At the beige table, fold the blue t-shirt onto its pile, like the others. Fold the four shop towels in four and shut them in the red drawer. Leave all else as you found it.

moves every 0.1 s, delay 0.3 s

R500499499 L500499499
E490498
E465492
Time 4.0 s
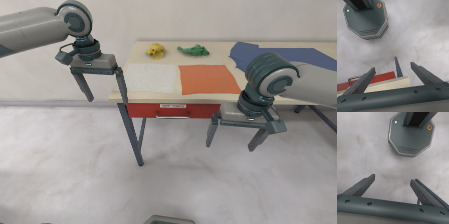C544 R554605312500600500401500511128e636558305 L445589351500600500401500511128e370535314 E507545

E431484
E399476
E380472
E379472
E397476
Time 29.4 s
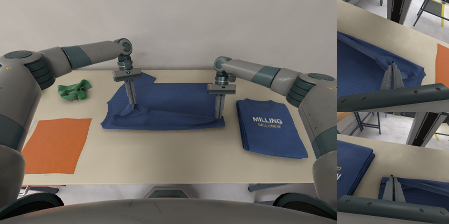C555 R569658348500576435400499499003e615581323 L457647363509586450415480451005e400568330 E500555

hold
hold
hold
hold
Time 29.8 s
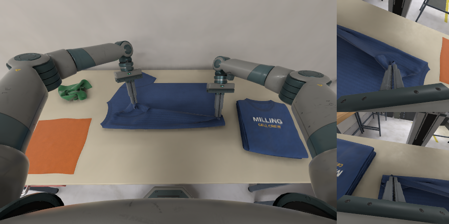C555 R570660352500574433400500500003e610581326 L456652368509588453415482451005e404570331 E500555

R500499499
hold
hold
L501498499
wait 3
R500501495499500500500 L500502497499500501500
R499503492497500500500 L500506494
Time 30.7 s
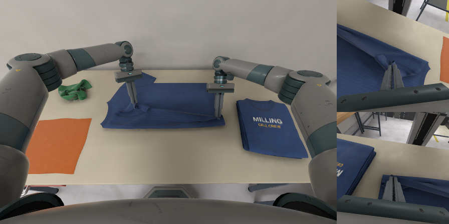C555 R570660352501574433400500500003e609581326 L456652369509588454415482450005e404571331 E500555

R499506487495500501500e493504502 L500513492497500501500
R499509485494500501500e491504503 L500517491497500500500
R499511486494500500500e489504503 L501521493
R499512489495500500500e487507504 L501523495
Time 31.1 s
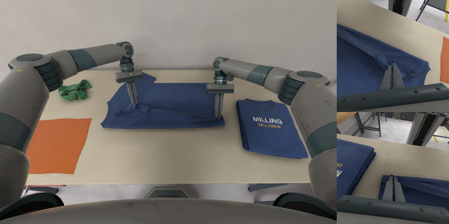C555 R570661351500573432400500500003e609582326 L456653368508588453415481451005e404571331 E500555

R499512493496500500500 L501524498
R500513495497499500500 L501523500
R500511497498500500500 L501520501
R500509497 L501516502
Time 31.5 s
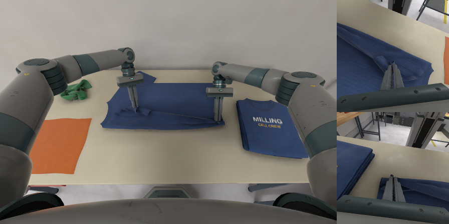C555 R570664347500569428400500500003e607583327 L457660366508587451415480451005e406575331 E500555

R500506498499500500500
L500505500
hold
hold
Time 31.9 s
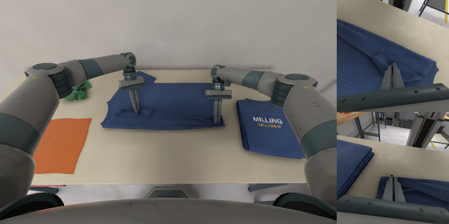C555 R570667346500567426400499500003e605585327 L457666367508587451415480451005e409579331 E500555

hold
hold
R500498498501500499500 L500495497
R500496496502500499500 L500490493
R500493494504500499500 L500483488501500500500e488489499
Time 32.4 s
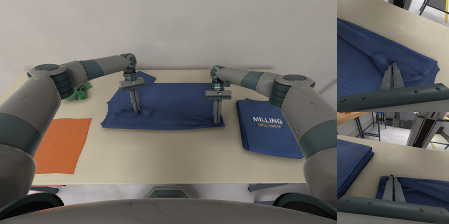C555 R570668346500567426400499499003e604586327 L457667367508587451415480451005e410580331 E500555

R500490491506500500500 L500476483502500500500e479484496
R501488488508500500500 L500469477503500500500e472479494
R501486486510500500500 L500464472504500500500
R500485484511500500500 L500462467504500500500
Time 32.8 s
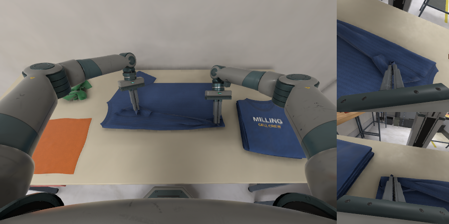C555 R569667345501569427400500499003e606585326 L457664365508587451415480451005e407578331 E500555

R500485483513500500500 L500460465505500500500
R500486482514501500500 L500460464505500499500
R500486482515501500500 L501459463506500499500
R500487481515500501500 L501461460506500499500
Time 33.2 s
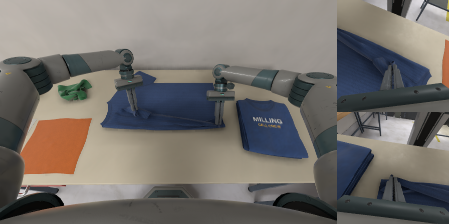C555 R570664342501576435400501499003e615580323 L457654358508589455415482450005e397571328 E500555

R499488479516500501500 L502464459506500500500
R499492476518500501500 L501472456507500500500e475483485
R500494474519500500500 L501480455507500500500e477486485
R500498473520500500500 L501487456507500500500
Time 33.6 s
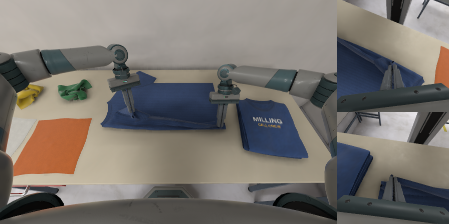C555 R570660337501585448400501499003e627575317 L458642347508592462415487449005e386565323 E500555

R500500473519500500500 L501492459506500500500
R499501477516500501500 L501495467
R499501481512500501500 L501497475503500499500
L501498484
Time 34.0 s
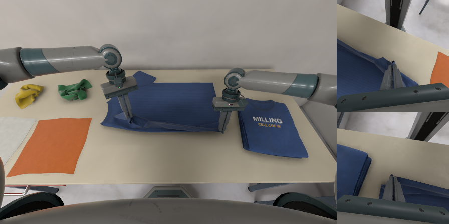C555 R570659329501594466400501499003e637572310 L458636334508595469415490448005e378560318 E500555

hold
L500499496500500500500
hold
hold
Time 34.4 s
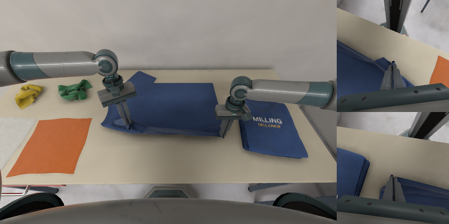C554 R570659324501598479400500499003e643571303 L458635327508596473415493448005e374559316 E500555

hold
hold
hold
hold
R499502496 L498504494
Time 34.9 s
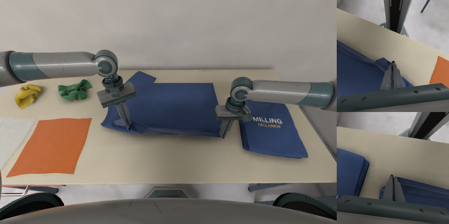C554 R570659324500598479400500499003e643571303 L458635326508596473415492448005e374559315 E500555

R497505492 L497509489
R496511487501500500500e499504500 L495517482
R494514484 L494523478
R493516483 L493527476
R493516485 L493527479
R493511490499500501500 L493520487
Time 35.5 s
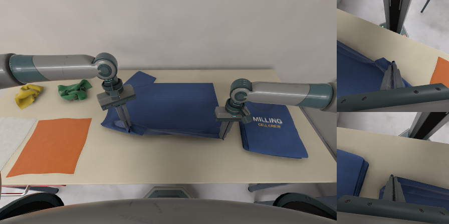C555 R569661322501598479400500499003e643572303 L458638324508596473415492448005e373560314 E500555

R494506496497500501500 L493512497499500500500
R496499505492500500500 L494504512496500500500
R497494514486500500500 L495499526493500500500
R498491521481500500500 L496496539491500500500
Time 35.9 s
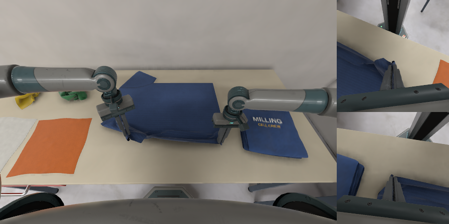C554 R567666318500598479400500499003e643575303 L456646318508596473415492448005e371565312 E500555

R498490524479500500500 L497495546490500500500e521497519
R498492524479500500500 L498497547490500500500e526498522
R498494521481500500500 L498499544491500500500
R499496519482500500500 L498504541491500500500
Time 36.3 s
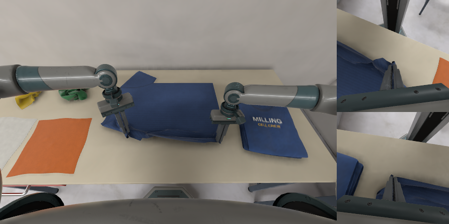C554 R566665321500595468400500499003e639575307 L454647324508594467415489449005e372566313 E500555

R499497518483500500500 L498508540492500500500
R499498518484500500500 L499513539493500500500
R499499518485500500500 L499515538495500500500
R500500517487500499500 L500517537
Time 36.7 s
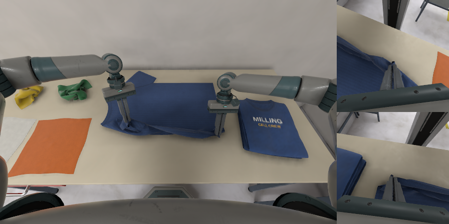C555 R566663328500586448400500499003e630576314 L453646338508590457415484450005e380566319 E500555

R500501516488500499500 L500519535
R500503515490500499500 L500520534
R499505515491500500500 L499521533
R499506514492500500500 L500521530
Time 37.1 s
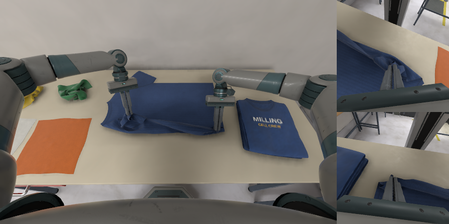C555 R566663334500576435400500500003e621580320 L453651350509587451415481451005e389569324 E500555

R499507513493500500500 L499520525
R500506509 L499516519
R500505506 L500512514
R500502503499499499500 L500507508
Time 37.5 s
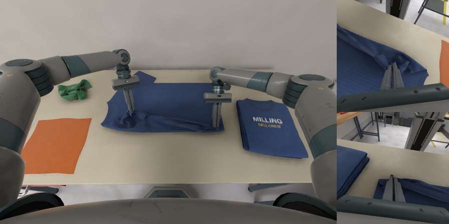C555 R566664339500568427400500500003e611583324 L453657360509586450415481451005e398574328 E500555

hold
hold
R500499499500500500500
hold
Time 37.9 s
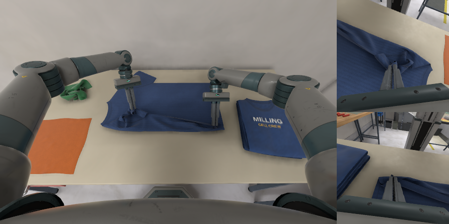C555 R566666341500565424400500500003e606586326 L453662366509586450415481451005e404576330 E500555

hold
R500500501 L500501502
R500500503501500500500 L499502505e512499505
R501501507502500500500 L499505511501500500500
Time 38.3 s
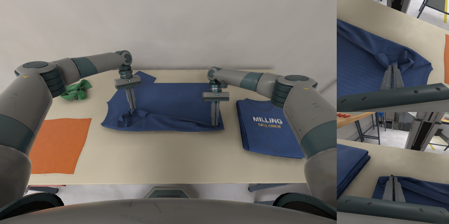C555 R566666342501565424400500499003e605586327 L453662366509587451415481451005e404576330 E500555

R502501511503500500500 L499507516502500500500
R502502513504500500500e490496505 L499509519
R502502513505500500500 L499509520503500501500
R502502511 L499508517
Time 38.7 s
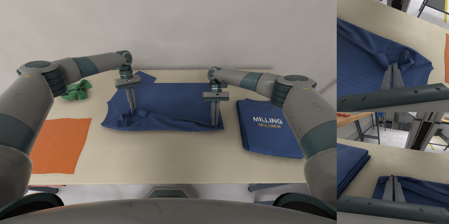C555 R566667343500565424400500500003e604586327 L453663368509587451415481451005e406576331 E500555

R502501509503500500500 L499506514
hold
hold
R500500500501500500500
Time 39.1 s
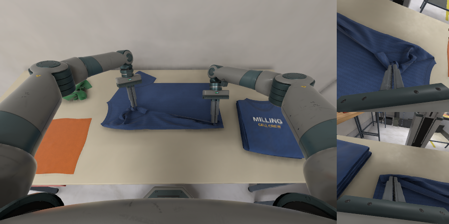C555 R566668347500568427400500500003e603585328 L452666374508588453415481451005e412578332 E500555

L499499499501500500500
hold
hold
R500499499
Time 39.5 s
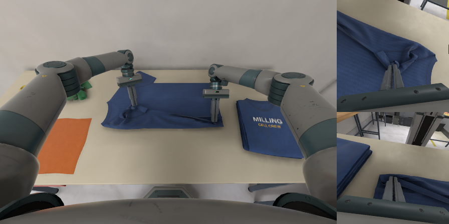C555 R566668348500569428400500500003e602585328 L452667376508588453415482451005e415578333 E500555

L500499499
L500498499
R500497498501500500500 L501495497
R501494497503500500500 L502490494
R502490496505500500500 L503482489
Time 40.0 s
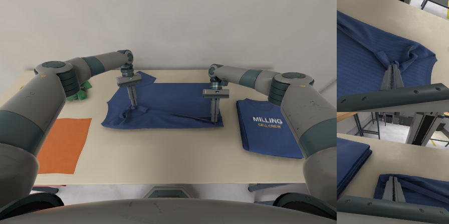C555 R566668349500569428400500500003e602585328 L452667376508588454415482450005e414578333 E500555

R503486495507499500500 L504474483
R503483492509499500500 L505467477
R503481490511500500500 L506463471
R502481487512500500500 L506461466
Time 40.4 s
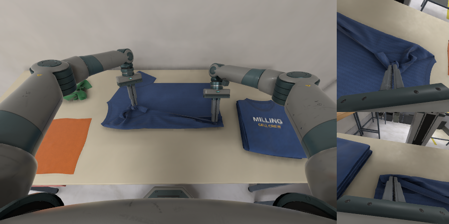C555 R567666348500572430400500500003e605583327 L453664374508588454415482450005e412577333 E500555

R502482485512500500500 L505462461501500500500e467480490
R502485481512500500500 L505463457e465478487
R502486479513500500500 L504463454502500500500e465478486
R502488476513500500500 L504466451502500499500e465481484
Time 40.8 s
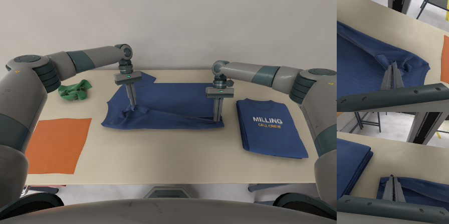C555 R568661346501579439400500499003e615578324 L455654366508589455415482450005e402572330 E500555

R501489475513500501500 L503469449503500499500e468483484
R501491473513500501500 L503475447503500499500
R500493474513500501500 L502481447503500500500
R500496474513500500500 L502489446503500500500
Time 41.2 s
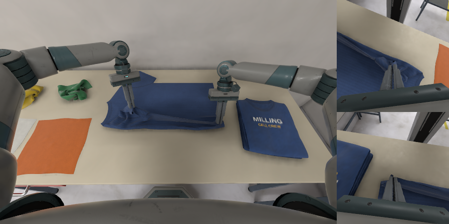C555 R568657340501587451400501499003e626573318 L456643353508590457415484450005e391564326 E500555

R500499474513501500500 L502495446
R500501474513501500500 L501501445503500500500
R500503473513500500500e521497480 L501505444503500499500
R500504473513500501500e518498481 L501508443503500499500e482506484
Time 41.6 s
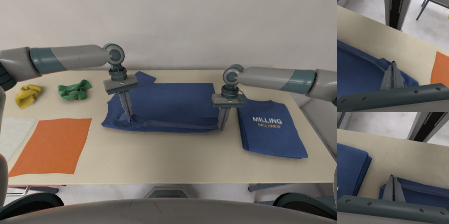C555 R569656332501593463400500499003e635570312 L457638338508592461415486449005e381561321 E500555

R500505474513500500500 L501510443503499499500e485505486
R500506475512500501500 L501512445502500500500e486507488
R499507477511500501500 L501514448502500500500
R500509478511500500500 L500519451502500500500
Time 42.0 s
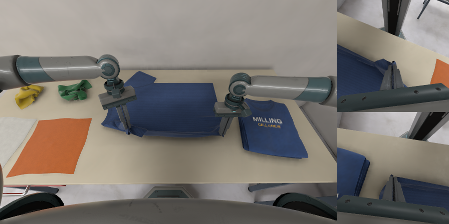C555 R569657324501597477400500499003e642569306 L458639321508593465415488449005e375562315 E500555

R499510479511500500500 L500524453502500500500
R499511480510500500500 L500530455
R498512481509500500500 L500534456502500500500
R498513481507500500500 L500536457
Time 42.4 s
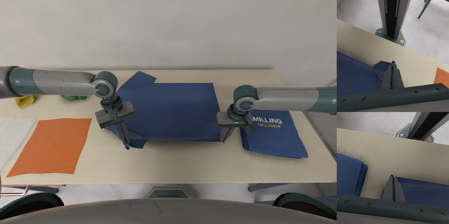C554 R569660318500599489400500499003e646570300 L458644306508594468415489448005e371564312 E500555

R498514481 L500536458503500499500
R498514481503500500500 L499533461503500499500
R498513482 L499529465503500499500
R498510486 L499523472503500500500e500519493
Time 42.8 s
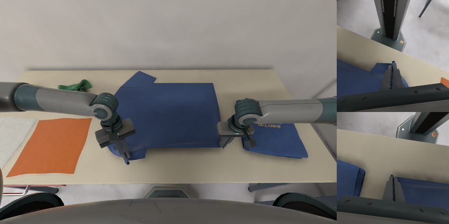C554 R569663312500600498400500499003e648573296 L458655293508595469415490448005e370572309 E500555

R499508489 L499517479
R499505493 L499510487
hold
hold
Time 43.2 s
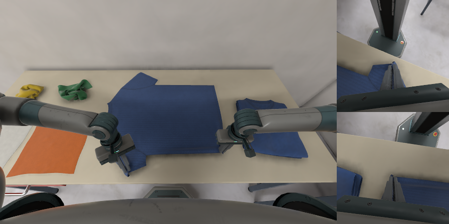C554 R568667307500600500400500499003e649577295 L458664283508596473415492448005e370581306 E500555

hold
hold
hold
hold
L499501499
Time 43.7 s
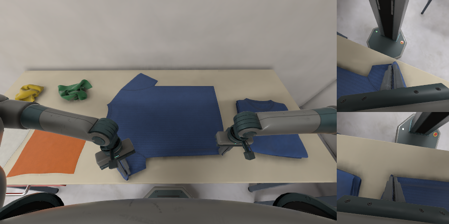C554 R568669306500600500400500499003e648578294 L458666281508596473415493448005e370583305 E500555

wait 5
R500498500499500500500 L500496502
R500497501498500500500 L499493506
R500495502496500500500 L499487513
R501494503494500500500 L499482519499500500500
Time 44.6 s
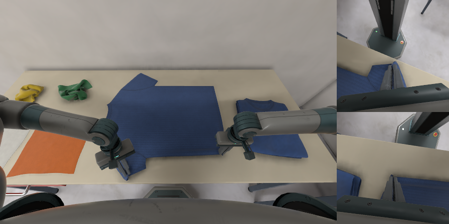C554 R568669306500600500400500499003e648578294 L457666281508596473415493448005e370583305 E500555

R501492505492500500500 L499477526
R501491508490500500500 L498473531498500499500
R500490510488500500500 L498471536497500499500
R500490511487500500500 L498471538496500500500
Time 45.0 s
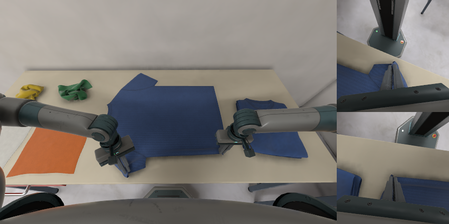C554 R568668307500600497400500499003e648577295 L457663284508596473415492448005e369581306 E500555

R500489512486500500500 L498471539495500500500
R501489513486500500500e489489518 L499471539494500500500
R501489515485500500500 L499472540493500500500
R500490516485500500500 L498474541492500500500
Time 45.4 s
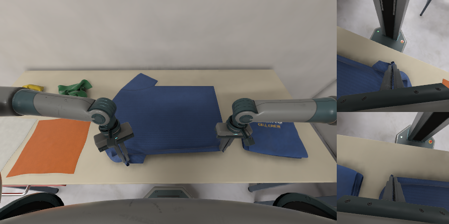C554 R568665310500599485400500499003e647575298 L457655294509595470415492448005e368573307 E500555

R500491518483500500500 L498479543491500500500e511485514
R500492519482500500500 L498484544490500500500
R500494520480500500500 L499488546489500500500
R499495521480500500500 L499491547488500500500
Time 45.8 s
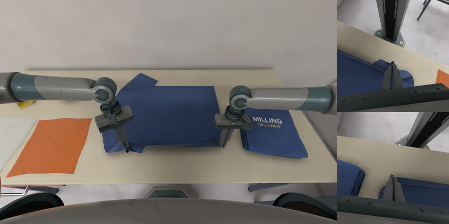C554 R569662314500595470400500499003e643572303 L456647307509593464415488449005e370567311 E500555

R499497520481500500500 L500496547488500500500
R499498519482500499500 L500501546489500500500
R499500516483500499500 L500509544490500500500
R499503515485500500500 L500516543491500500500
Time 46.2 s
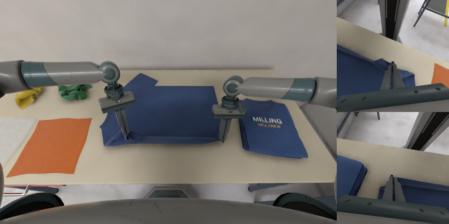C554 R569661320500587451400500499003e636573310 L456643321509588453415482451005e375564316 E500555

R499505514486500500500 L501521542493500500500
R499506513486500500500 L501525540494500500500
R499507513487500499500 L501528538496500500500e542518519
R499507512487500499500 L501530536497500501500
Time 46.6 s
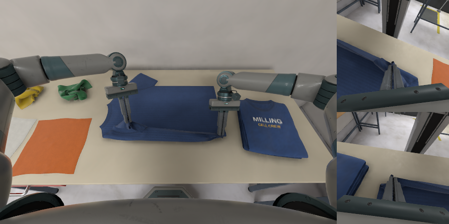C555 R568661326500576436400500500003e627576317 L455645335509581443415476453005e385568322 E500555

R498508511489499500500 L501530531498500501500
R498507509490499500500 L501528526
R498506506493500500500 L501523519
R499504504495500500500 L501518513
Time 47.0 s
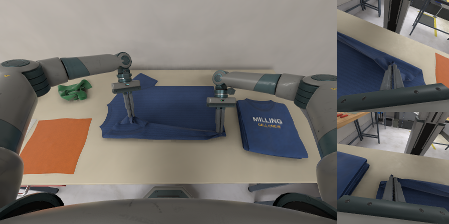C555 R568663330500566425400500500003e618581322 L456653347510577437415474455005e397573327 E500555

R500502501497500500500 L501511507
hold
hold
hold
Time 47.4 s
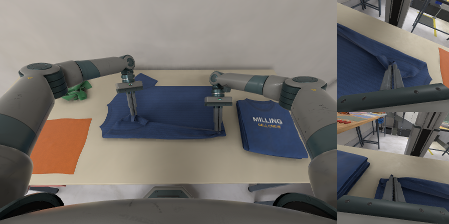C555 R568665333500559419400500500003e610586324 L456661354509576436415473455005e406578330 E500555

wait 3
R499499500 L499500501
L499502503
R499500502 L500504506
R500500502 L500506508
